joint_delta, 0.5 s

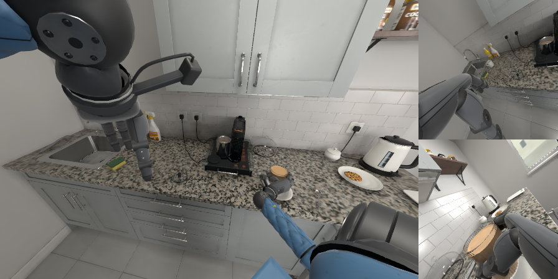R joints -10 23 14 96 -59 -73 168, 347 -664 1026, 67 -72 -20, -72 -69 8, 73, tips 13 1 123, 28 91 125, 6 90 124, -16 88 121. L joints 132 5 -87 103 94 -92 98, 360 -66 1386, 0 0 -100, -100 0 0, 96, tips 17 13 122, 29 -106 124, 6 -107 125, -18 -107 121. Torso joints 521. Camera 98 -54 1551, 72 -49 -50, -56 -83 0

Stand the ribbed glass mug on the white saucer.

R486471538477472545521486t507547493i498475499m500483498r500494500 L500500500501500500501500
